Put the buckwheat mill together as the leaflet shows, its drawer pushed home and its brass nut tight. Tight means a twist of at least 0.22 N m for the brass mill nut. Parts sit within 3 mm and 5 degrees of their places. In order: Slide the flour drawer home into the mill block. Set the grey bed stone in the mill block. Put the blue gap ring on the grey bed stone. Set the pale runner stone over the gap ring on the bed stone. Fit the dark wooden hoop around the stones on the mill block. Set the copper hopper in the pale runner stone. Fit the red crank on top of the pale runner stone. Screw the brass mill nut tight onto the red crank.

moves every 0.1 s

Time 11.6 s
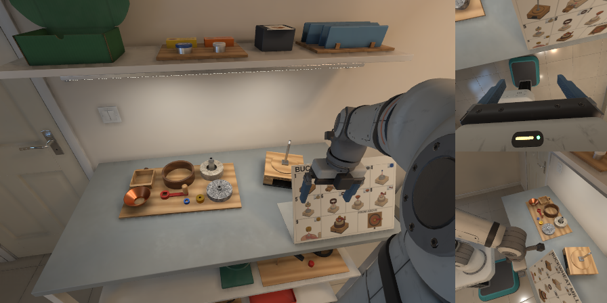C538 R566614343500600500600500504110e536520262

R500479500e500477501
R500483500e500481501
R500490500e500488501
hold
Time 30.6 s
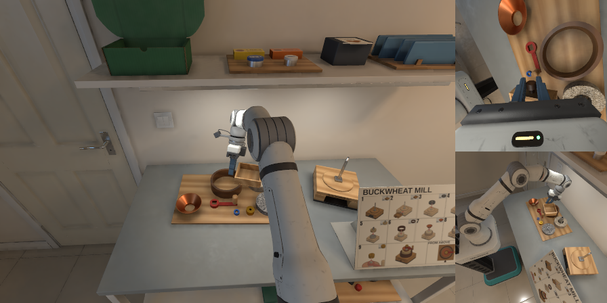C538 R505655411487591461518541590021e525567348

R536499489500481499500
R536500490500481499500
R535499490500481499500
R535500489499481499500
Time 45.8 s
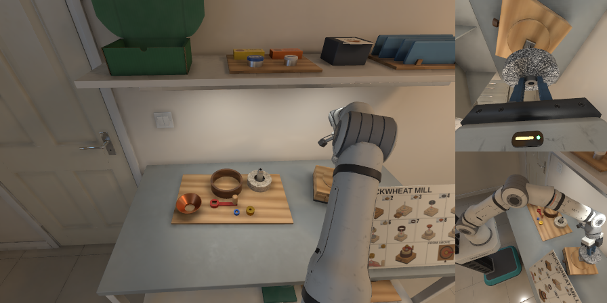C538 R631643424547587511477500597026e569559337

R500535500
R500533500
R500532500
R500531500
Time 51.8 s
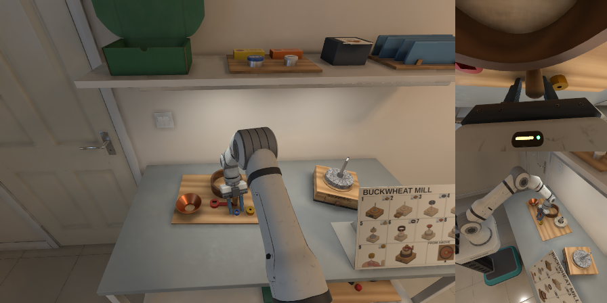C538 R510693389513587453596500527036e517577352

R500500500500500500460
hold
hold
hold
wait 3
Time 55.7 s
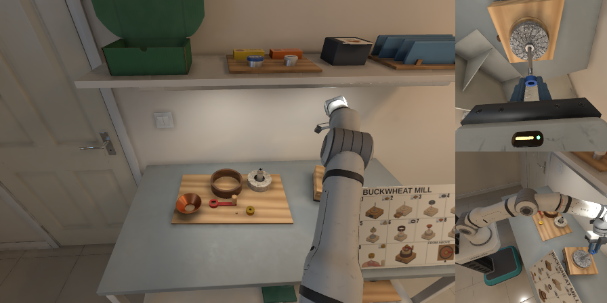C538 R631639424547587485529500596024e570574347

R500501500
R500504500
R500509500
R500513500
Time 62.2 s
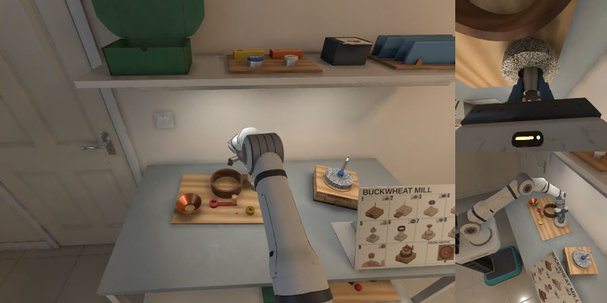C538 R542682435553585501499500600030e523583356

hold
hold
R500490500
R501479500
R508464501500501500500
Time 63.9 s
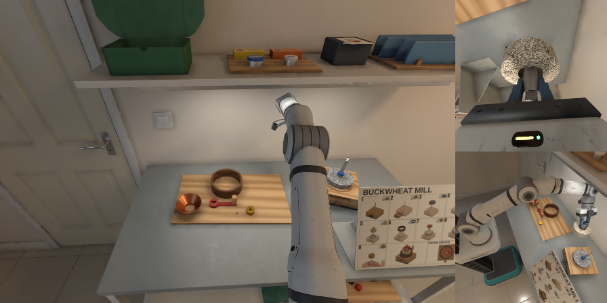C538 R592638439552585491516501599030e549575352

R546467502501504500500
R547471495500505500500
R549477488500505499500
R548485479500505499500
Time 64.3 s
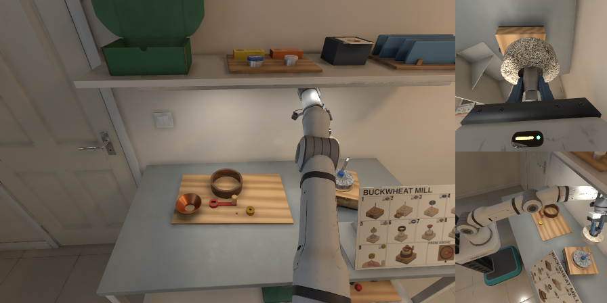C538 R612627438551585488522501597030e560585354

R546492471501504499500
R543497465501504499500
R538499465500504500500
R523499477500503500500
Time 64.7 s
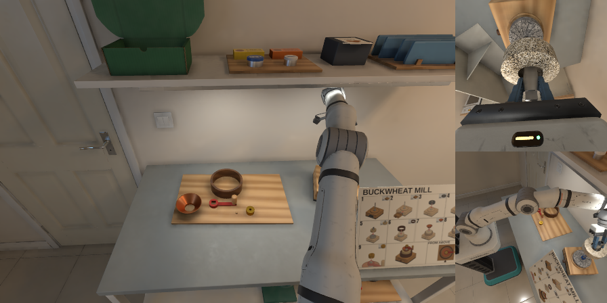C538 R631627425551585485528500596030e568574347

hold
hold
R497496500500500500500
R499496496
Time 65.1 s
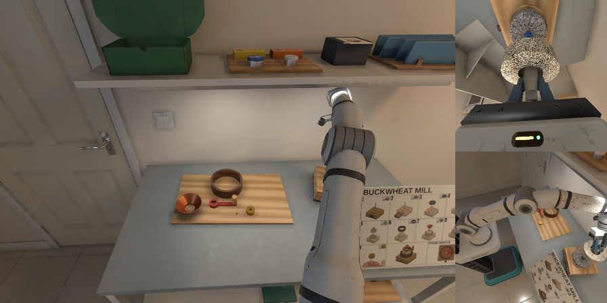C538 R633627423551585484529500596030e570572345

R498496479
R495495460500500499500
R494493445
R494494445
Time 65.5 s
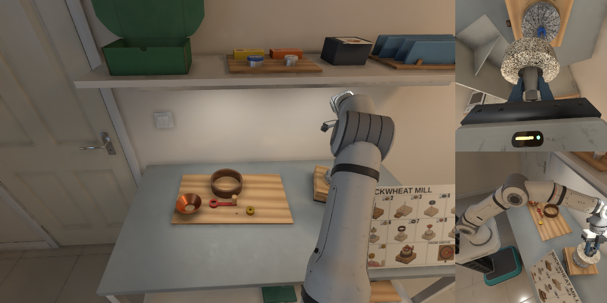C538 R632627410551584485529499596030e567556335

R495496465499500500500
R497497487
hold
R499497501500500500500
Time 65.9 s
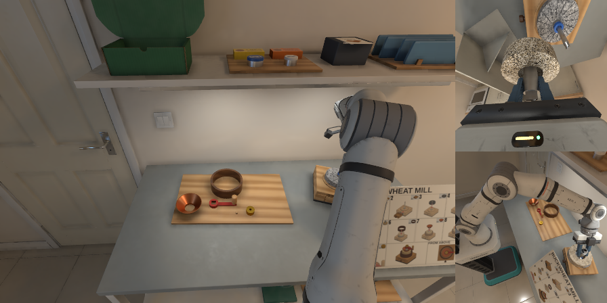C538 R631628401551584484529500596030e566549328

R499495500
R500495509
R501497520
R501499527
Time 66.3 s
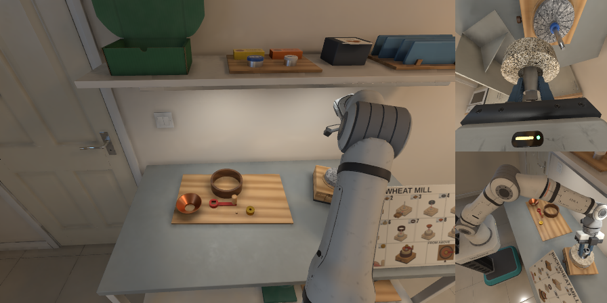C538 R631627405551585484529500596030e566552331

R501498528
R501496527
R501496526
R501497526
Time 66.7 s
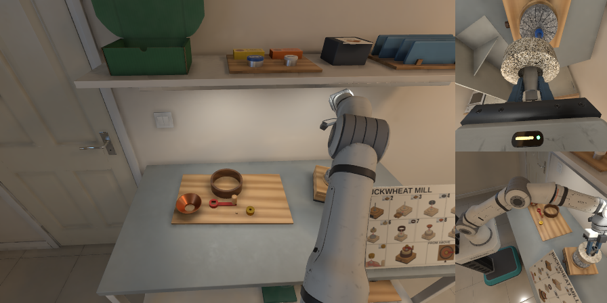C538 R632628417551585484529500596030e568563340

R501497525
R500497517
R500497506
R499499499
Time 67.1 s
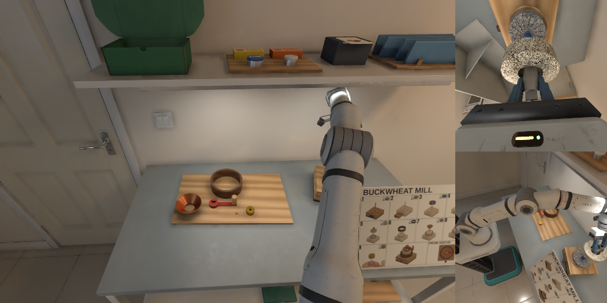C538 R632628424551585484529500596030e569573345

R499502497
R499507499500500500500
R499509500
R499511499
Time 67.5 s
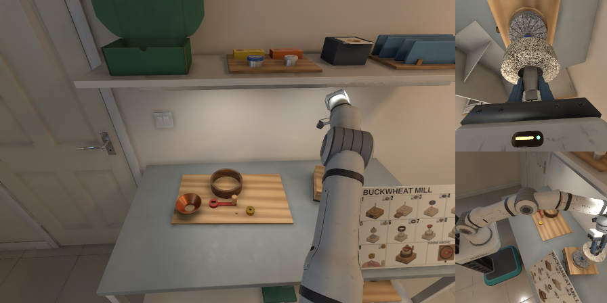C538 R632632424551585484529500596030e569574346

R499511498
R499511499
R499510499
R499507500
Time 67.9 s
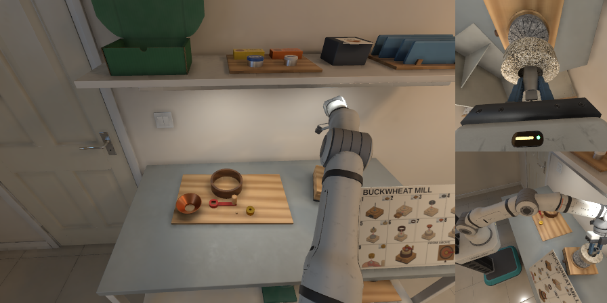C538 R632638424551585484529500596030e570575347

hold
hold
R499509499
R499523499
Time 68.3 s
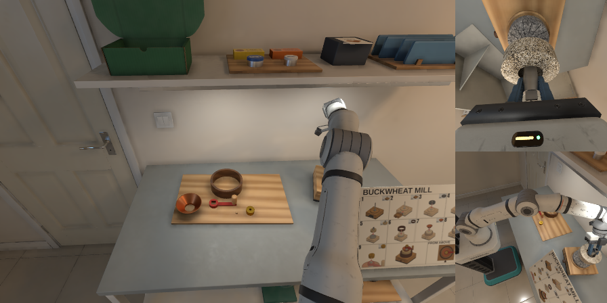C538 R633640424551585484529500596030e570575347

R499533500
R500533502
R499522501
R499517501
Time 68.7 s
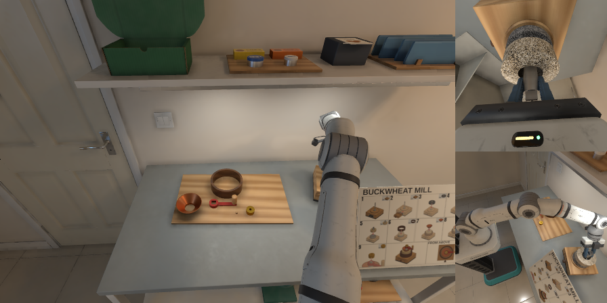C538 R633654424551585484529500596030e571580349

R499511501
R499506501
R499502501
R499500501
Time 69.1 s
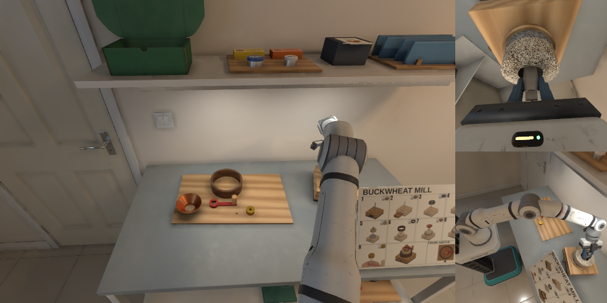C538 R633658424551585484529500596030e571581350

hold
hold
R500501501500500501516
R500500501
hold
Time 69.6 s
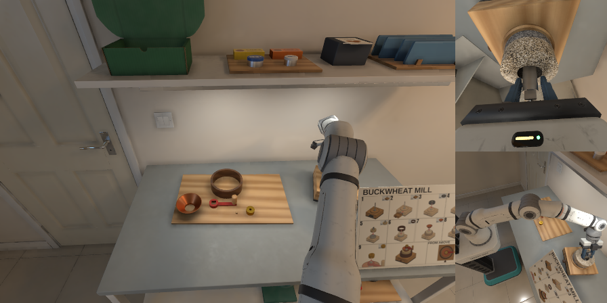C538 R633658424551585485529500596043e571581349

hold
hold
hold
hold
R493489501
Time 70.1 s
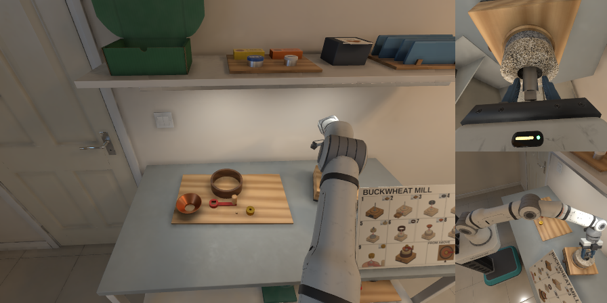C538 R632658424550585484529500596046e571581350

R484479503
R470477503501499501500
R459486500501498503500
R449497497501496506500
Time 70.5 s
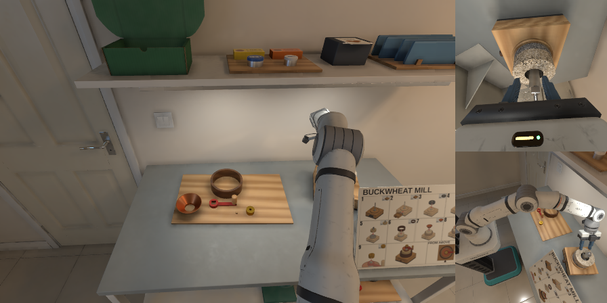C538 R619651425548586487527500596046e565574348

R444506495501496507497
R442510494502496507500
R442511494502496507500
R443511494501496508500
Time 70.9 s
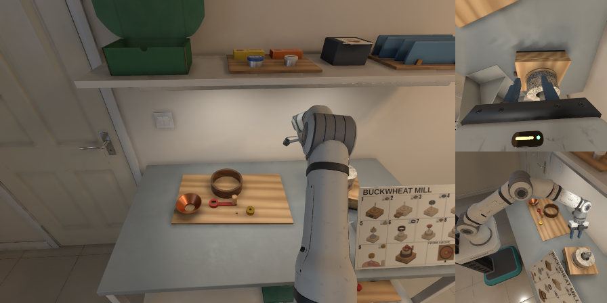C538 R595655422540591492521500598043e555563344

R443511494501497508500
R443511494501497508500
R442511494501496508497
R442511494501496508500
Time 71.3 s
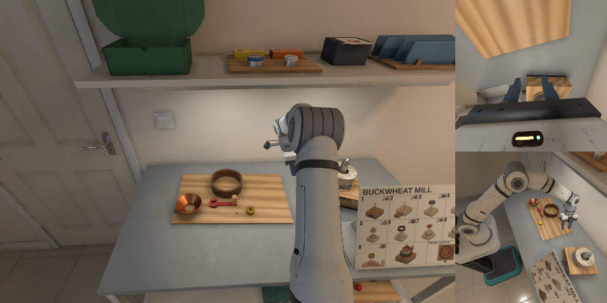C538 R571660420531595495516500599043e546558342

R443510494501496507500
R443510494501496507500
R442511493501496508500
R442511493501496508500
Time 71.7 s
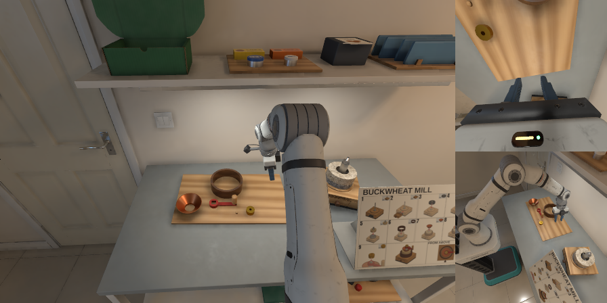C538 R546664417521598498510500599040e537555341

R442510494501496508496
R442510494501496508500
R443510494500496508500
R443510493500496508500
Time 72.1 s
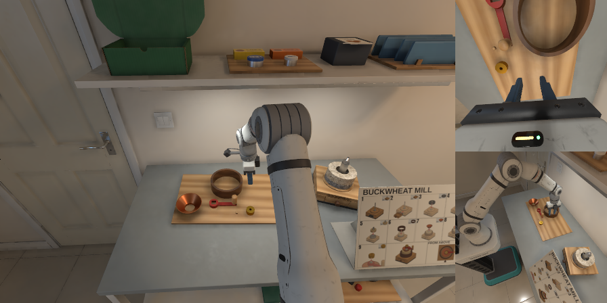C538 R522668415511599499504500600036e528555340

R443510493500496507500
R442510493500496507500
R446510494500496507497
R466506496500498505497
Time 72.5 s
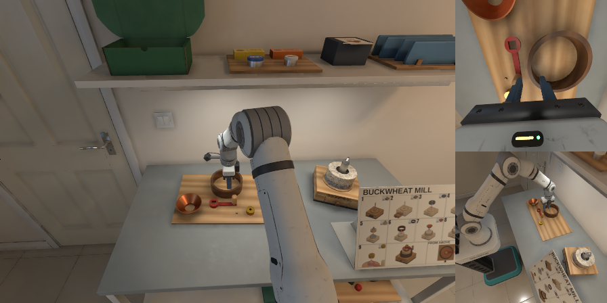C538 R499673412502600500499500600034e519557340

R488502499
hold
R501500500
hold
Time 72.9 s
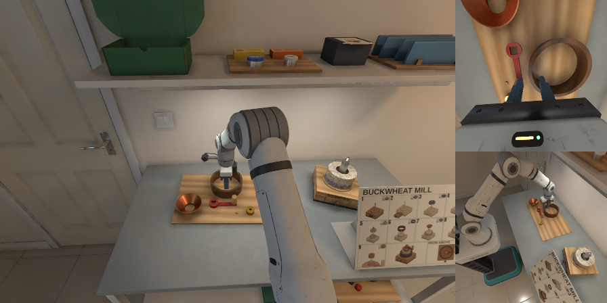C538 R498673412500600500499500600033e517558340

hold
hold
R500514499
R500527498
R501528498500500501500
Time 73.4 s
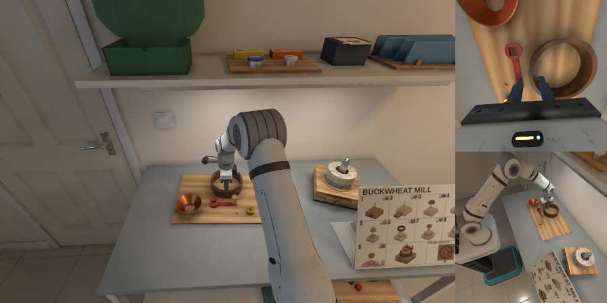C538 R498678411500600500499500600033e517560342

R501519499
R501509499
hold
hold
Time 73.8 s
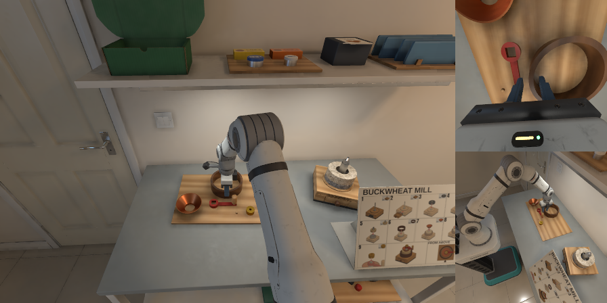C538 R499684411499600500499500600033e517563344

R500499500500500500467
hold
hold
hold
hold
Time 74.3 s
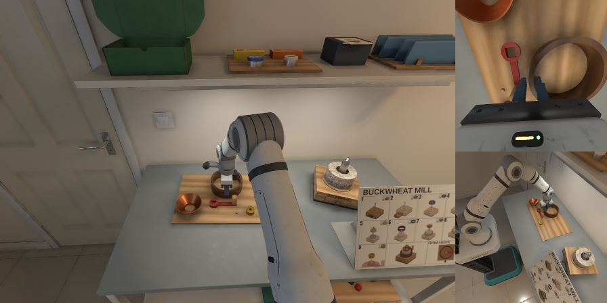C538 R498684411499600500499500600014e517563344

hold
hold
hold
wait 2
R500489500
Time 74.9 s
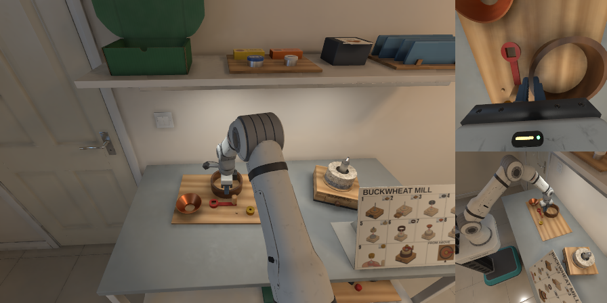C538 R498683411500600500499500600010e517563344

R501478500
R507468500501503500500
R516466500501507500500
R529470501502513500500
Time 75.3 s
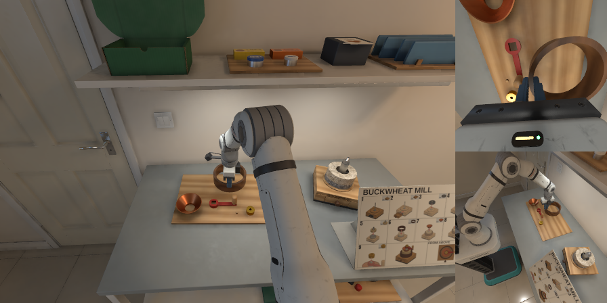C538 R503671411499600501506499600010e519556339

R539477502502517499500
R544480501502519499500
R544480501502520499500
R544480501503519499500
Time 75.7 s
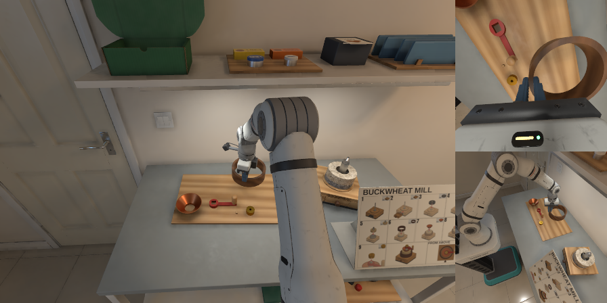C538 R521662412501600503533497594010e528550335

R544480502503519499500
R545481501502519499500
R545481501502520499500
R544481501502519498500
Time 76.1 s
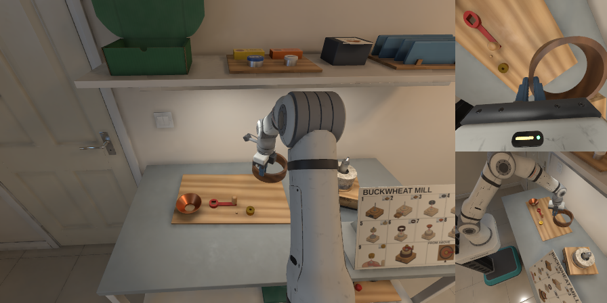C538 R540655413503600506559494581010e537546331

R544480501502519498500
R544481501502519498500
R544480502502520498500
R544480501502519498500
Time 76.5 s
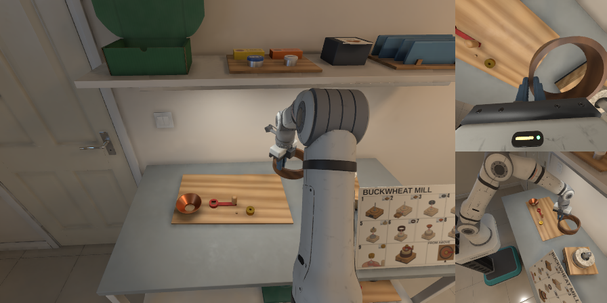C538 R558647413507600506579491561010e544543328

R544480501502519497500
R545480501501519497500
R545481501501520498500
R545482501501519498500
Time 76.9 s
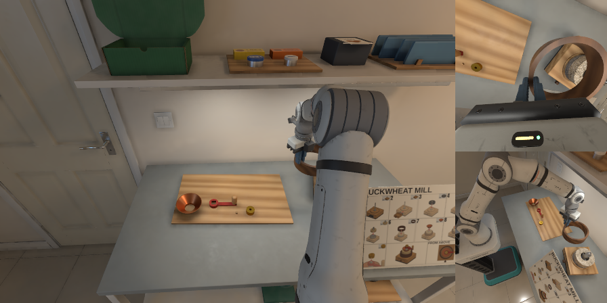C538 R577639414511599505592488536010e551543327

R544483501501518497500
R541487503501512498500
R538493506500506499500
R536501507
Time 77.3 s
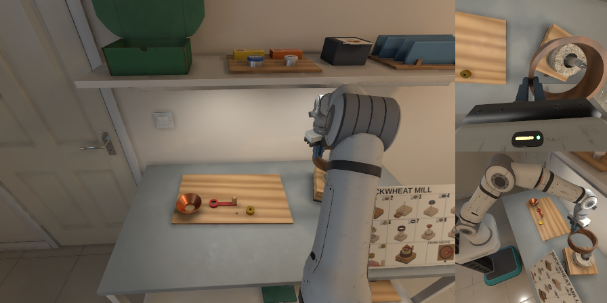C538 R594635416513599503597486522010e558546329

R534507508499500502500
R530514507499500505500
R527520507499500507500
R525524506499500507500
